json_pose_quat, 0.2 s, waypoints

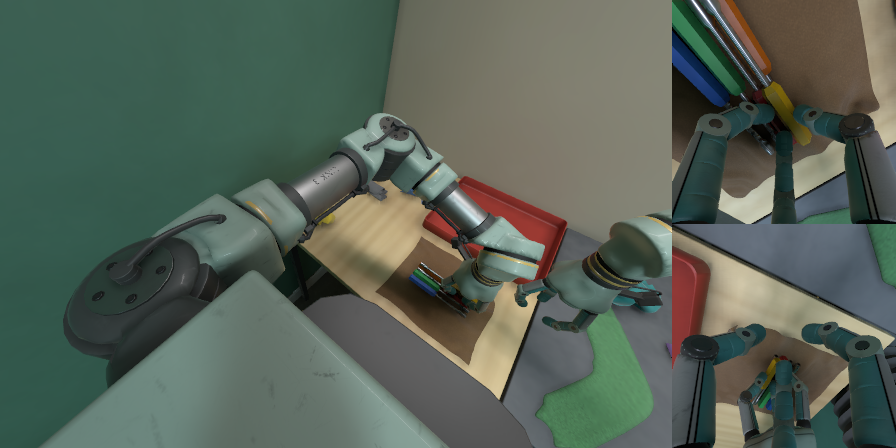R 492 -177 105, 0 0 -100, -99 16 0, 40, tips 0 -28 147, 24 14 147, -24 14 146. L 467 -51 34, 19 -2 -98, 98 -10 19, 23, tips 0 19 146, 17 -10 146, -17 -10 146. Base. Camera 86 48 588, 49 41 -77, 64 -77 0
{"right": {"position": [0.492, -0.177, 0.105], "rotation": [0.000, -0.649, 0.761, -0.001], "gripper": 0.040, "thumb": [0.000, -0.028, 0.147], "index": [0.024, 0.014, 0.147], "middle": [-0.024, 0.014, 0.146]}, "left": {"position": [0.467, -0.051, 0.034], "rotation": [0.072, 0.738, 0.667, 0.064], "gripper": 0.023, "thumb": [0.000, 0.019, 0.146], "index": [0.017, -0.010, 0.146], "middle": [-0.017, -0.010, 0.146]}, "base": [0.000, 0.000, 0.000]}

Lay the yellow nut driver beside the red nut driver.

{"right": {"position": [0.492, -0.176, 0.106], "rotation": [-0.001, -0.645, 0.764, -0.002], "middle": [-0.024, 0.014, 0.147]}, "left": {"position": [0.468, -0.052, 0.034], "gripper": 0.026, "thumb": [0.000, 0.018, 0.146], "index": [0.020, -0.010, 0.147], "middle": [-0.020, -0.010, 0.147]}}
